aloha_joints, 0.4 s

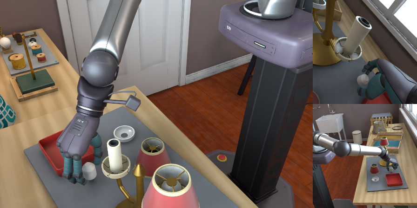R joints 40 89 65 87 76 -32 -152, 628 72 56, -5 -1 -100, 87 50 -5, 45, tips 15 17 124, 24 77 126, 6 77 126, -10 41 63, -22 40 56. Torso joints 776. Base. Camera 732 566 608, -40 -69 -60, -87 50 0
[0.701, 1.553, 1.129, 1.524, 1.334, -0.563, -2.652, 0.47, 0.015, 0.017, 0.124, 0.024, 0.077, 0.126, 0.006, 0.077, 0.126, -0.010, 0.041, 0.063, -0.022, 0.040, 0.056, 0.776, 0.000, 0.000, 0.000]

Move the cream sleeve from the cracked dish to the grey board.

[0.740, 1.492, 1.197, 1.585, 1.359, -0.630, -2.523, 0.47, 0.015, 0.017, 0.124, 0.023, 0.077, 0.126, 0.007, 0.077, 0.125, -0.010, 0.042, 0.065, -0.021, 0.039, 0.059, 0.779, 0.000, 0.000, 0.000]
